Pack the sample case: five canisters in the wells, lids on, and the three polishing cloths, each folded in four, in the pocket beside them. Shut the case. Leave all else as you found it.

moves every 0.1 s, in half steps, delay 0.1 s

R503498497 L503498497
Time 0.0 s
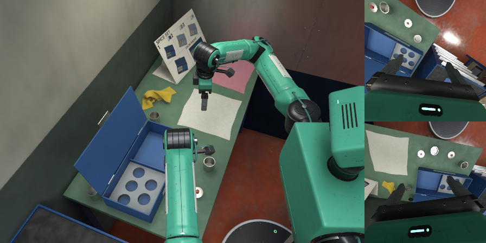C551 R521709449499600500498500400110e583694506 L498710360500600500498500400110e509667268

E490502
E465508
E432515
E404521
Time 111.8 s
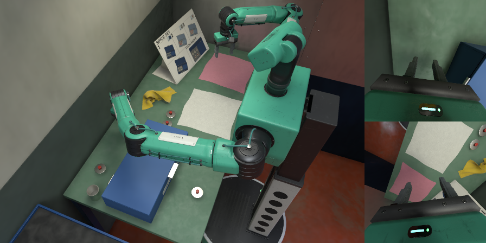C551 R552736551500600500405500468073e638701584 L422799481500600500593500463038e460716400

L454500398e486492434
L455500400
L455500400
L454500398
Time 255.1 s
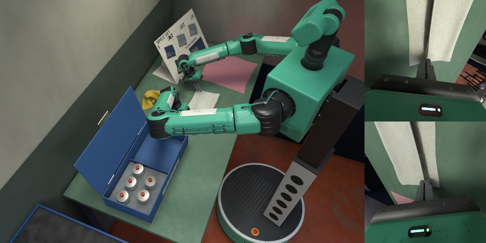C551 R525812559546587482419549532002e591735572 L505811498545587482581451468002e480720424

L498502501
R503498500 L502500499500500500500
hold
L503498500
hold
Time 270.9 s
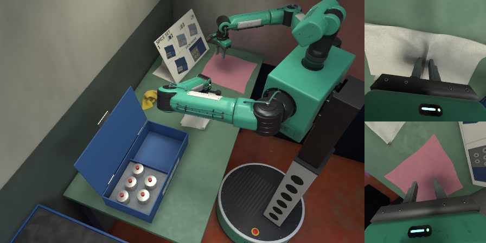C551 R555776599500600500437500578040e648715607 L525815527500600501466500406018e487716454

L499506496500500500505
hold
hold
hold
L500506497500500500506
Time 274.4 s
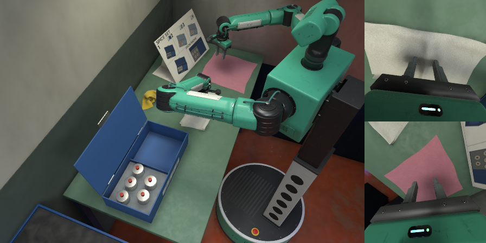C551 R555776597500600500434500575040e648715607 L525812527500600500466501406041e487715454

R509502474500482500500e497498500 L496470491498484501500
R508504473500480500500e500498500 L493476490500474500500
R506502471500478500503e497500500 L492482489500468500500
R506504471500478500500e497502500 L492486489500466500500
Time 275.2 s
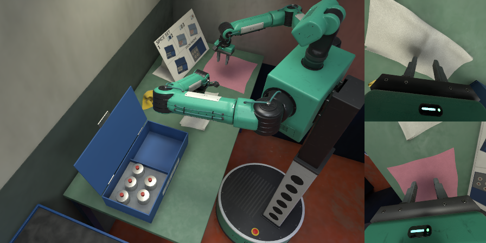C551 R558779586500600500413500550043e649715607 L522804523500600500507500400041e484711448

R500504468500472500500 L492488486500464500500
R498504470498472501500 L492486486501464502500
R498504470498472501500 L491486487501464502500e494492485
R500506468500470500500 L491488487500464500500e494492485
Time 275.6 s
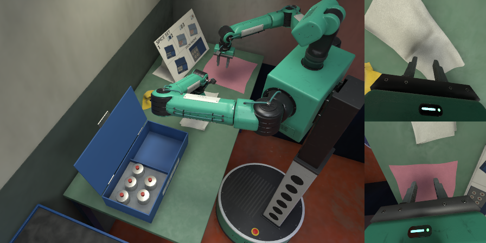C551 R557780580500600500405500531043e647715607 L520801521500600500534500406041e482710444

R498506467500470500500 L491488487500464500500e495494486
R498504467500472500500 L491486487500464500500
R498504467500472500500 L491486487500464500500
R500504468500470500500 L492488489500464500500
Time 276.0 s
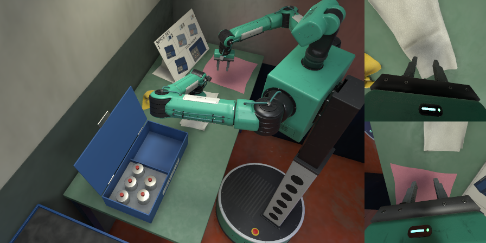C551 R557781573500600500400500508043e644716606 L518799518500600500559500419041e481709441

R498504470500470500500 L492488489500464500500
R498506467500472500500 L491486487500464500500
R498506467500472500500 L491486487500464500500
R500504468500470500500 L492486489500464500500
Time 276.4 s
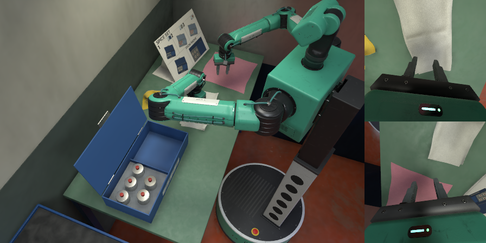C551 R556783566500600500401500486043e641717606 L515796516500600500579500438041e480708437

R499504471500472500500 L492488489500466500500
R499502481500484500500 L496492491500480500500
hold
hold
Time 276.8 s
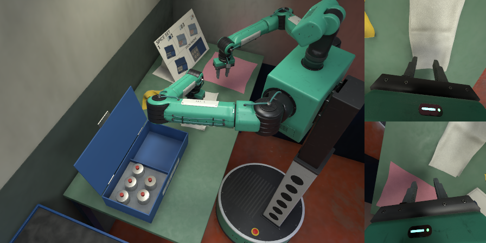C551 R555784562500600500404500471043e638718605 L514794514500600500589500455041e479708434

hold
hold
hold
L503498500
hold
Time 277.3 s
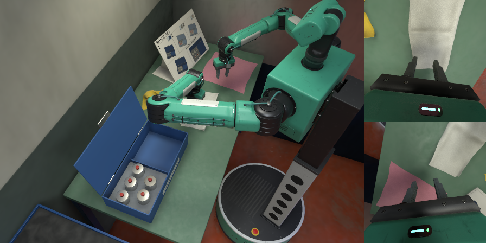C551 R555784562500600500404500471043e638718605 L514794514500600500589500454041e479708434

hold
hold
R501502487500486500500 L497498495500484500500
R500504473500474500500 L493496490500468500500
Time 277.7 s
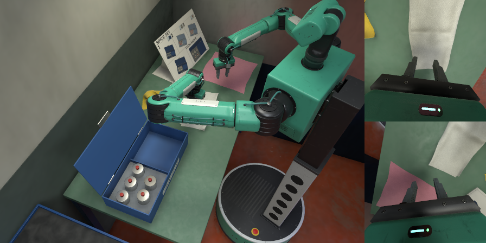C551 R555784562500600500405500470043e638718605 L514794514500600500590500456041e479708434

R498504467500470500500 L491496487501462502500
R498504467500470500500 L491500487501464502500e499500491
R496506466500472500500 L489502488500464500500
R493506463500474500500 L490502490500464500500
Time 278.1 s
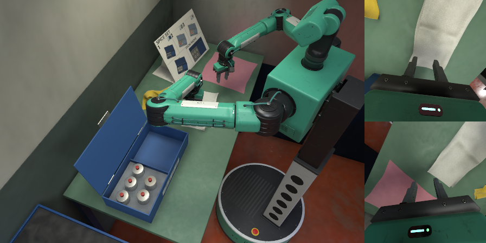C551 R555785555500600500414500449043e635718604 L512794512500600501598500482041e479708431

R489508456500476500500 L490504490500464500500
R485510452500478500500 L490504490500464500500
R481512445500480500500 L490504490500464500500
R474512440500480500500e444508476 L490504490500464500500
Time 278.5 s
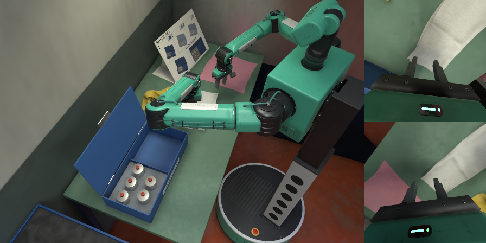C551 R552787545500600500424500435043e627720601 L509795510500600500600500510041e479710428

R472512436500482500500e438506471 L490504490498462501500
R469512436500484500500 L490502490498464501500
R471514435498484501500 L492502489500464500500
R471514435498484501500 L492504489500464500500
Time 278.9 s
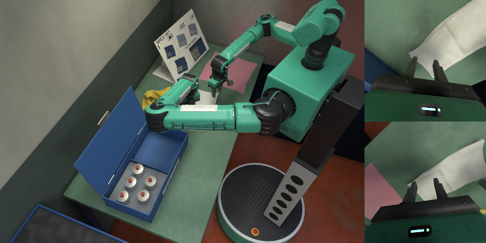C551 R546790533501600501433501426043e615722595 L507796508500600500594500534041e478711426

R471514435500484500500 L493504490500464500500
R471514435500484500500 L491504491501464502500e500502493
R472514436500484500500 L489502491501464502500
R472512436501484502500 L490502490500464500500
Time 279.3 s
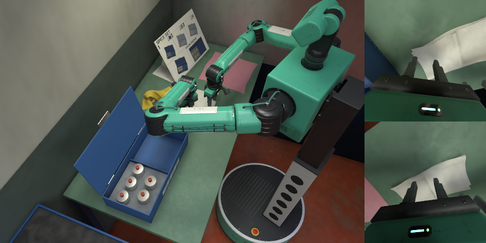C551 R538794517501600500443501417043e602725587 L504798506500600500579500561041e478712423

R471512435500484503500 L493504490500464500500
R471514435498484501500 L491504491500464500500
R472514439500484500500 L491502491498464501500
R474512442500484500500 L491502491498464501500
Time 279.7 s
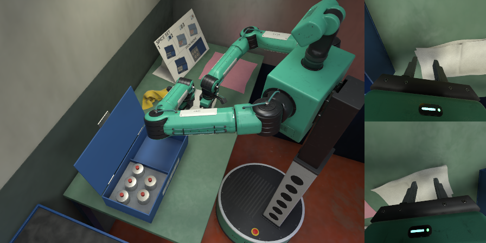C551 R532797504500600500453500412043e591728576 L502799504500600501562499578041e478713419

R479510449498486501500 L494502492500468500500
R484508460498490501500 L494502492500474500500
R490504473501492502500 L497500495500480500500
R494502482 L499500498500488500500
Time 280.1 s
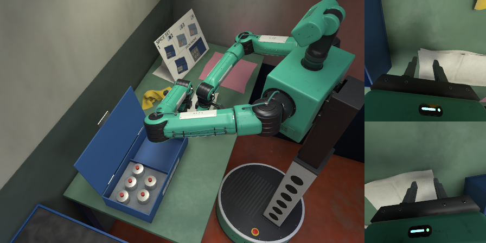C551 R527800493501600500462500407043e584729567 L500799502500600500540500592041e479715417

hold
L503498500501498502500
L503498500
hold
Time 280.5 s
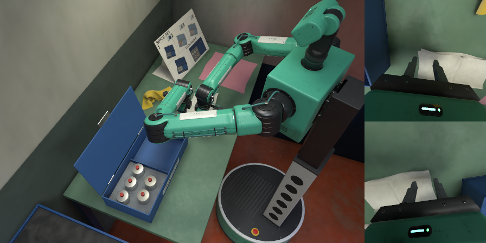C551 R526800491500600501464501407043e582730564 L499800502500600501536499593041e479715416

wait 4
R504498502
hold
L504498502
Le500496510
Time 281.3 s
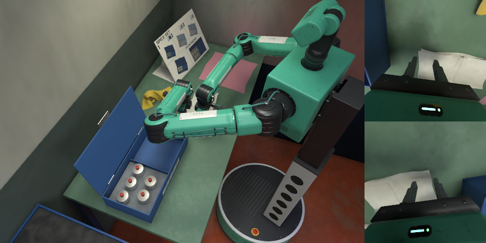C551 R526800491500600501464501407043e582730565 L499800502500600501536499593041e479715416

hold
hold
R502506499 L503504498500500500503
R503516498 L504514495
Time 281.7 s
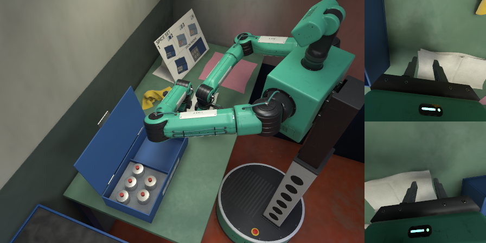C551 R526800491500600501464501407043e582730565 L500800502500600501536499593041e478714417

R503526498503500500500 L504526492502500499500
R504534499506500501500 L506534491502500496500
R506538498 L507538490504500495500
R505536497504498499500 L507536493
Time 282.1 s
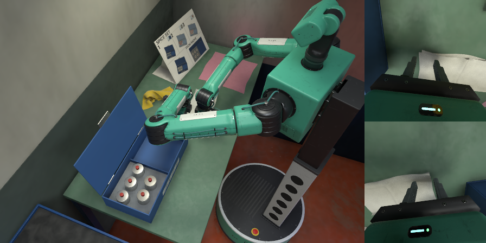C551 R526807491500600503464503407043e582732563 L500806501502600502536498593044e479717416

R503528498 L505528494502500499500
R503518498501500502500 L503518498502500499500
R504512502 L503514498
R504510502 L503510500
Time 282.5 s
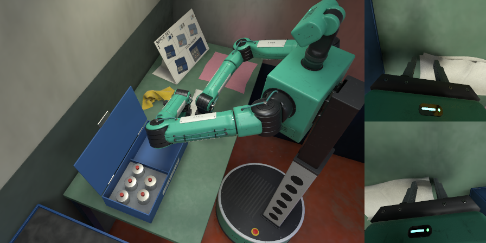C551 R527813490500600505464504407043e582735560 L500812499503600503536496593044e480721415

R503508500 L503508500
R502508499 L503508500
R503506500 L503506500
R503504500 L503502500
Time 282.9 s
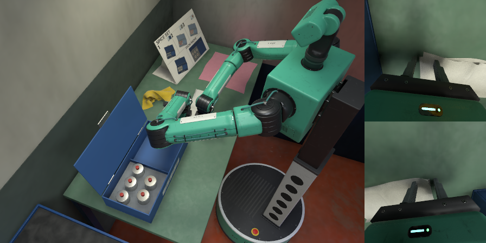C551 R527815491500600505464504407043e582736560 L500815500503600503536496593044e480722415

hold
hold
R504504502502500499496 L504502502502500499495
R505504504502500499492 L505502504502500499491
R505504507
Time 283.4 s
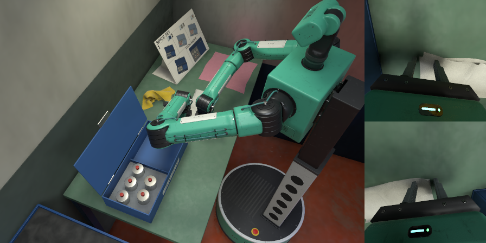C551 R526815491500600504464504407043e582736560 L500815500503600503536496593044e480722415

R506504508503500500496 L505502507503500500494
R507504510 L506502508
R507504510503500498493 L506502508502500499496
R506504513 L506502508
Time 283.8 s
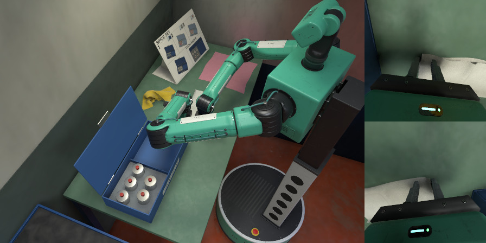C551 R527815491499600505464504407032e582736560 L501815500503600504536495593031e480723415

R506504513504500499496 L505502507502500499495
R506504513 L506502508
R505504511504500499495 L505502507502500499495
R505504511 L505502507
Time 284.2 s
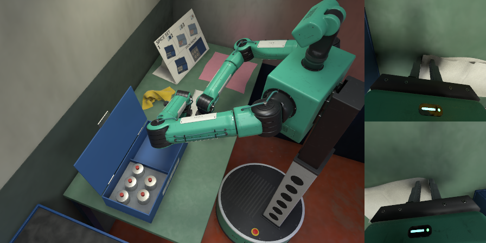C551 R527815492500600505464505407024e583736561 L501815501503600505536494593023e480723416

R505504511 L505502504
L505502504
hold
hold
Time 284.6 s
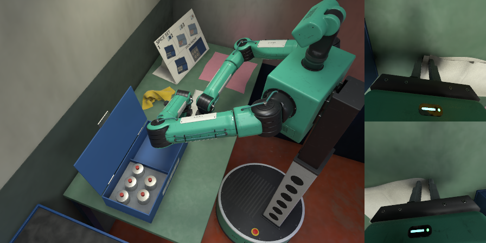C551 R527815492500600506464505407019e583735561 L501815502504600505536494593018e480723417

R504504509503500498494 L505502504502500499496
R505504511 L505502507502500499492
R506504513504500499493 L505502507502502499494
R508504514 L505502507502502499496
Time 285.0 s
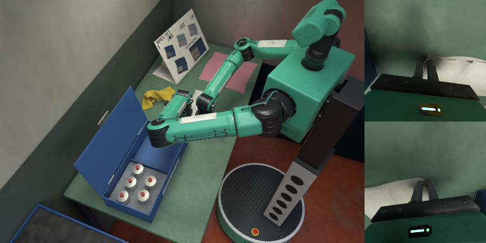C551 R527815493501600506464506407015e583735561 L502815503504600506536493593011e480723417

R506504508504500499496 L505504507
R506504508 L505504504500500500497e499498506
R505504504502500499497 Le499498506
L503504500500500500500
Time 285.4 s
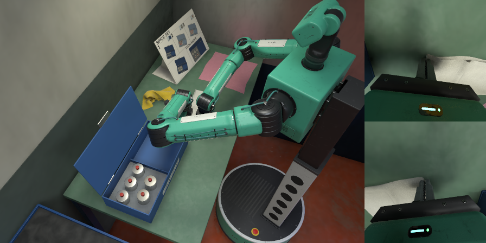C551 R528815495501600508464508407003e583735562 L502815504505600507536492593003e480723417

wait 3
R504502502 L503500500
R505498504 L503498500
R506494505 L504492502
R506486505498500501500 L506484505498500501500
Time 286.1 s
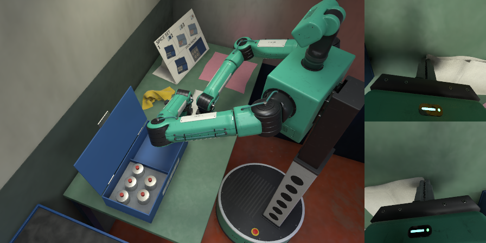C551 R528815495501600509464509407003e583735562 L502814504505600507536492593003e480723418

R506478508497500502500 L506478508497500502500
R506472513496500501500 L506472513497500502500
R509468516496500501500 L507468517497500502500
R511466519496500501500e520494528 L509466520494500502500
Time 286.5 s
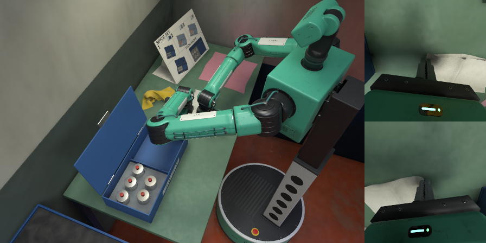C551 R529811497501600507464506407003e584732566 L503810506504600505536493593002e480721420

R512464521494502502500e522492531 L511464522494500502500
R512464524494502502500 L512464524495500503500
R513466525495500503500 L514466527495500503500
R515468528494500502500 L514466530494500502500
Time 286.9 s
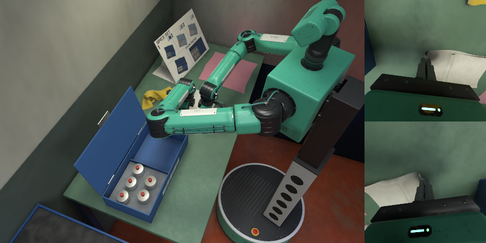C551 R531803502499600503464502407003e589730572 L505803511502600502536497593002e480718425

R517470534494500502500 L515468536492500503500
R518472539492500503500 L518472539492500503500
R519474541492500503500 L518476543492500503500
R520476542492500503500 L518476543492500506500e514486564
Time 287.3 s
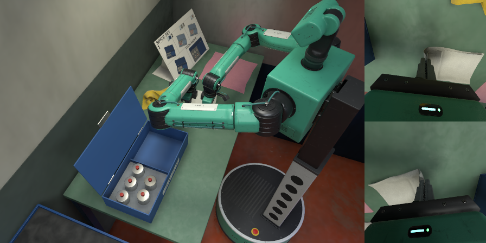C551 R534797509497600498464497407003e595726581 L508797518501600497536503593002e481716435

R519480538492500503500 L518478539493500505500e514488558
R516482533492500503500 L516482533494500502500e514492547
R511486522 L511486522494500502500
R506492513497500500500 L506492513
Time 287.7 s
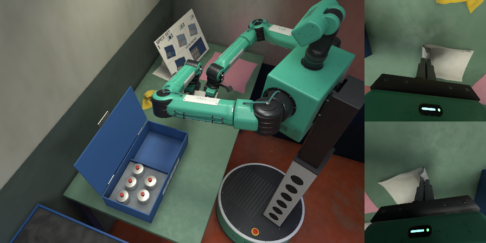C551 R537793517495600493464492407003e605724589 L511793526499600492536508593003e483713447

R503496505 L502496503
hold
L502498499
hold
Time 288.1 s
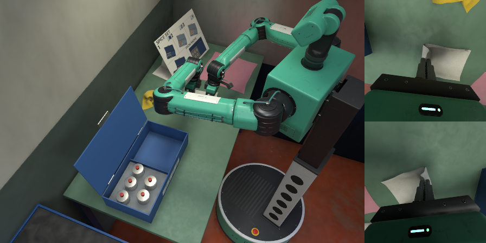C551 R538792520495599491464490407003e606723590 L512791528498599490536510593003e484712449

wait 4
R503500498
hold
hold
R502498499
hold
hold
R505500507498500501500 L502500506498500501500
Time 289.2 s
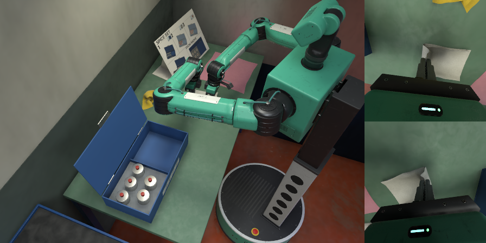C551 R538792520495599491464490407003e606723590 L512791529498599490536510593003e484713449

R508502514497500502500 L506502515497500502500
R511504529494500502500 L511504529493500505500
R513506540491500504500 L512506538491500504500
R515508546489500505500 L514508544489500505500
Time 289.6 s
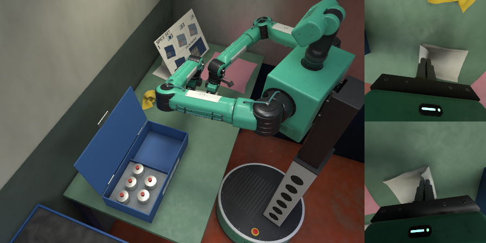C551 R539792523494599489464487408003e610724592 L513792532497599487536513592003e486713454

R517510544489500505500 L514510544489500505500
R516512540490500503500 L513514540489500505500
R515516536490500503500 L513518535491500504500
R513522532489500505500 L511520529490500507500
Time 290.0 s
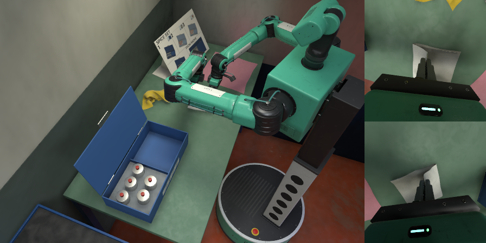C551 R542795533491598481465479409003e622725598 L516795542494597478535522591003e494715468

R514526530489500505500 L511522526490500507500
R515526528488500504500 L512524528489500505500
R514524527488500504500 L512524528489500505500
R510522525489500505500 L510522525489500505500
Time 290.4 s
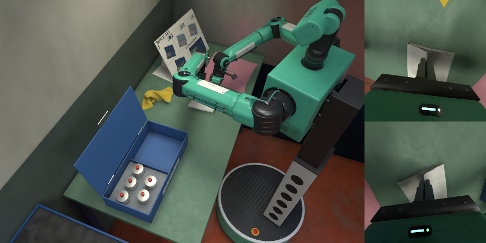C551 R545801541487595471466469411003e631729600 L519801549491595469534532588003e503719479

R511522522489500505500 L508520521491500504500
R510520517491500504500 L508520519493502505500
R509520516492500503500 L506518515493502505500
R508518514492500503500 L505518514493500505500
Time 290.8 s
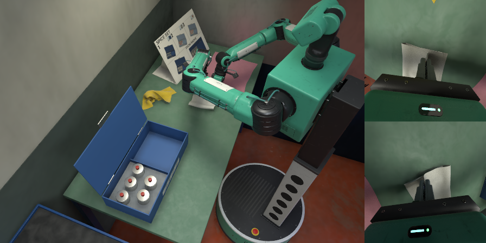C551 R547806546484592464467461414003e639732601 L521806554488592463533539586003e513722488

R506516513492500503500 L504516512493500505500
R507516510492500503500 L505514511493500505500
R507514510494500502500 L504512509495500503500
R506512508496500501500 L503510505497502502500
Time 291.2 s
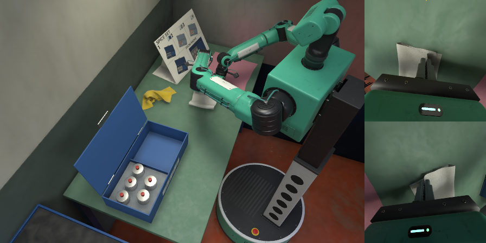C551 R548810550482589459468455417003e643734601 L522810558486589457532545583003e522726494

R504506502 L501506502497502502500
R502502499497500500500 L500502500498500501500
hold
R502498496500500500500
